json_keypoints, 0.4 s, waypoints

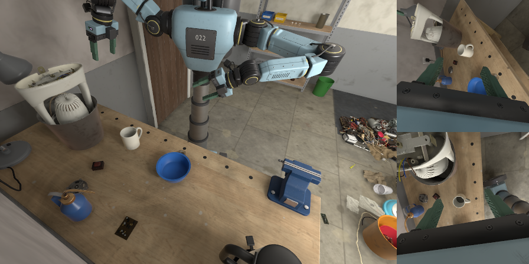R 316 -357 588, 1 -27 -96, -98 17 -6, 84. L 321 49 482, 3 -86 -51, -26 48 -84, 76. Camera 969 153 882, -71 -11 -70, -20 98 5
{"right": {"points": [315.0, -324.6, 703.7, 367.3, -365.9, 591.2, 265.0, -348.4, 585.3]}, "left": {"points": [316.4, 152.8, 542.5, 308.1, 72.6, 441.5, 333.0, 26.3, 521.8]}}

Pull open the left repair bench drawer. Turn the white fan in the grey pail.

{"right": {"points": [311.6, -302.6, 671.3, 345.3, -380.8, 572.0, 275.7, -308.2, 545.6]}, "left": {"points": [288.8, 208.6, 441.0, 314.9, 110.6, 361.0, 351.4, 95.8, 448.6]}}
